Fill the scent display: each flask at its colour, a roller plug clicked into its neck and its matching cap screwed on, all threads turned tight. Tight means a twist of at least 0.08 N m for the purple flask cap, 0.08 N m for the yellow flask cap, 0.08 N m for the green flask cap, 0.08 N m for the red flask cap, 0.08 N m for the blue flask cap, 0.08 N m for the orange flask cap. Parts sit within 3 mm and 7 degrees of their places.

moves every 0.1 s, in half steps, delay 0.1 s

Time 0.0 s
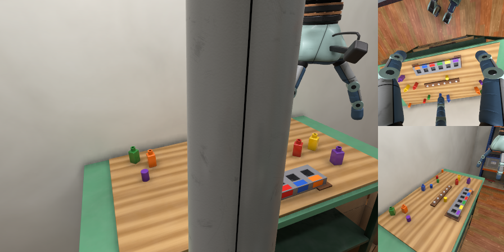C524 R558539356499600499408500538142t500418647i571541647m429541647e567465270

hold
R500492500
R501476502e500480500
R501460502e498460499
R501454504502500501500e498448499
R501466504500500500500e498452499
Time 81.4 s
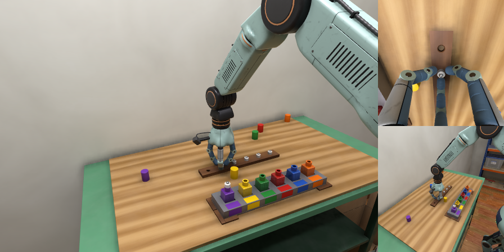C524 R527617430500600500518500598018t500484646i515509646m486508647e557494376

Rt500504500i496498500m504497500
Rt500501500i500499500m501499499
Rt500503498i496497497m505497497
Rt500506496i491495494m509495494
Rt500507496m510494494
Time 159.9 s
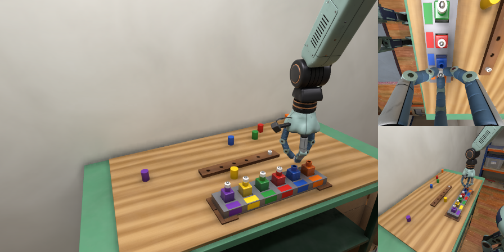C524 R581597404500600499518501598011t500486646i511507646m489506646e585466352

R500510500
R500512500
R500512500
R500512500
R500510500
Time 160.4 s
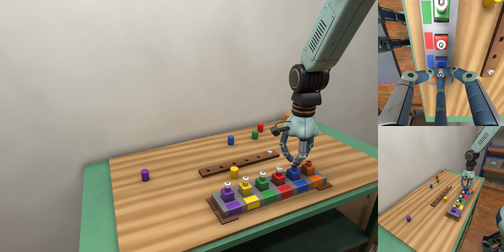C524 R581600404500600499518501598011t500486646i511507646m489506646e585467354

R500510500
R500514500
R501516498
R501518498
R501516498i483489488m516488489
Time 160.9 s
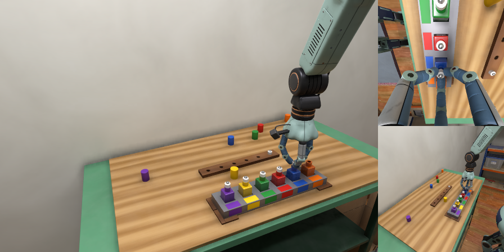C524 R581602405500600500518500598010t500486646i511507645m489507645e585468356

R500520500
R500522500i483489489m517490489
R500518500
R501514498
hold
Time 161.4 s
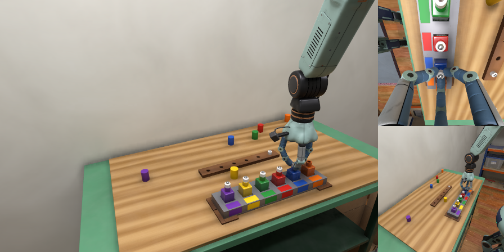C524 R581604405500600500518500598010t500486645i511507645m490506645e585469357

hold
R501508498t500507496i491494495m509495495
R501502498t500499500i499500500m501500500
R500500500t500498500i502501500m498501500
R500498500t500496500i503502500m497502500
R500494500t500496500i503502500m497502500
R500486500
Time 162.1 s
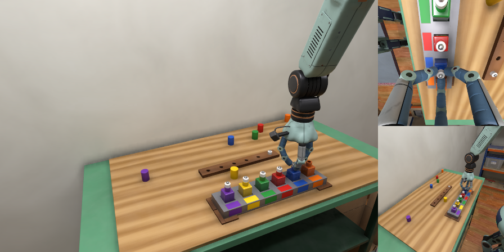C524 R581603404500600500518501598017t500483645i513509645m487508645e585468356

R500470506i502501500m497501500
R501458519t500498501i503501501m497501501
R496460553t500498501i503501501m496501501
R493470586i503501501m497501501
R492484602m498501501
